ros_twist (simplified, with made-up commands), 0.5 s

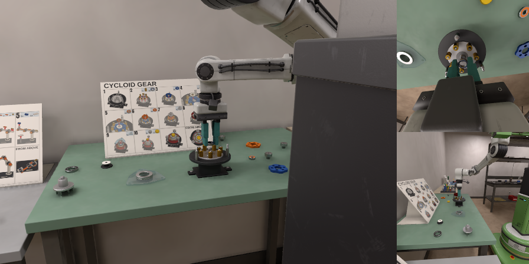R 664 -56 106, 0 0 -100, 0 -100 0, 23. Base. Camera -188 187 389, 94 -22 -28, -24 -97 -1

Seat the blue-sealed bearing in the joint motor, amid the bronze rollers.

twist: {linear: {x: -0.001, y: -0.002, z: -0.020}, angular: {x: 0.00, y: 0.00, z: 0.00}}
gripper: {position: 0.000}
cmd_vel: {linear: {x: 0.000, y: 0.000}, angular: {z: 0.000}}
